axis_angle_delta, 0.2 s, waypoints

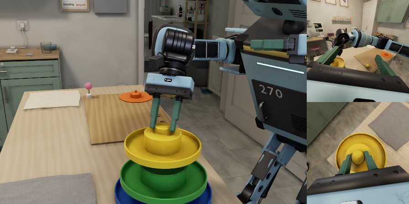R 677 23 191, 42 29 -86, 57 -82 0, 39. L 413 75 369, 53 -85 -7, -84 -51 -19, 110. Base. Camera 1109 558 493, -57 -75 -33, -80 60 2

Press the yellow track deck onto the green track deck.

right position: 0.1 0.7 -1.2; rotation: 0.60 -0.67 -0.43 0.3; gripper: 2.5
left position: 0.0 -0.1 0.0
base: 0.0 0.0 0.0
